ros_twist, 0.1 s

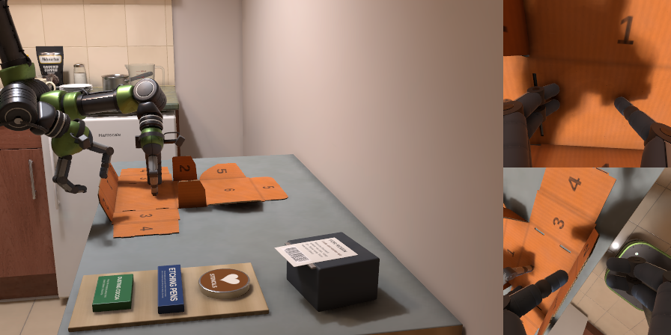R 357 -146 81, 33 6 -94, -76 -57 -30, 44, tips 0 -31 129, 12 30 131, -12 30 131. L 486 38 19, 0 1 -100, 1 -100 -1, 72, tips 0 45 145, 12 -44 147, -12 -44 147. Base. Camera 523 -1341 444, 15 95 -27, 99 -16 0

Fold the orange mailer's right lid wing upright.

right_twist: {linear: {x: 0.215, y: -0.026, z: 0.049}, angular: {x: -0.12, y: 0.04, z: 0.70}}
right_gripper: {position: 0.041}
right_thumb: {thumb_x: 0.000, thumb_y: 0.032, thumb_z: -0.010}
right_index: {index_x: 0.000, index_y: -0.034, index_z: -0.008}
right_middle: {middle_x: 0.000, middle_y: -0.019, middle_z: -0.010}
left_twist: {linear: {x: 0.037, y: -0.005, z: 0.139}, angular: {x: 0.00, y: 0.00, z: 0.00}}
left_gripper: {position: 0.069}
left_thumb: {thumb_x: 0.000, thumb_y: 0.000, thumb_z: 0.000}
left_index: {index_x: 0.000, index_y: 0.000, index_z: 0.000}
left_middle: {middle_x: 0.000, middle_y: 0.000, middle_z: 0.000}
cmd_vel: {linear: {x: 0.000, y: 0.000}, angular: {z: 0.00}}
